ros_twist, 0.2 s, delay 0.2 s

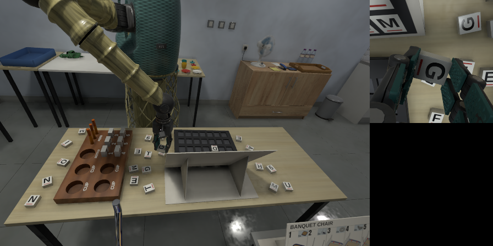R 638 -137 121, 1 -1 -100, -61 -79 0, 41. Base. Camera 1206 -333 705, -71 38 -59, 41 91 9

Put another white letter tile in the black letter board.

twist: {linear: {x: -0.028, y: 0.180, z: -0.014}, angular: {x: 0.00, y: 0.02, z: 1.40}}
gripper: {position: 0.031}
cmd_vel: {linear: {x: 0.000, y: 0.000}, angular: {z: 0.00}}
